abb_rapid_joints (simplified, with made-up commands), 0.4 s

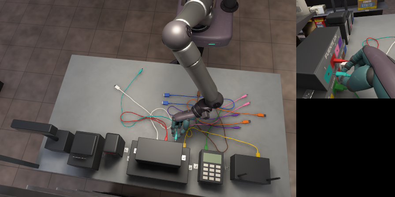R joints 14 64 37 103 66 -79 24, 606 -24 916, 70 -12 -70, -12 -99 5, 0, tips 17 36 124, 16 58 126, 7 45 63, -10 44 56, -22 42 50. Torso joints 756. Base. Camera 878 -40 1950, -38 -13 -91, -17 98 -7
MoveAbsJ [13.6,64.1,36.9,103.0,66.0,-79.4,24.4], v10, fine, tool0;
g_MoveTo 0.0;
Set_thumb [16.5,36.4,124.3];
Set_index [15.7,57.8,125.8];
Set_middle [6.6,45.0,62.7];
Set_ring [-10.4,43.6,55.5];
Set_little [-22.4,41.9,50.4];
Set_torso [756.0];
Set_base [0.0,0.0,0.0];

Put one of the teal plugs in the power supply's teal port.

MoveAbsJ [13.9,64.1,37.1,101.6,66.5,-78.0,21.9], v20, fine, tool0;
Set_thumb [17.8,52.4,118.9];
Set_index [18.7,41.2,119.5];
Set_middle [6.6,45.0,62.9];
Set_ring [-10.5,43.8,55.3];
Set_little [-22.1,41.9,50.3];
Set_base [0.1,-0.2,0.0];
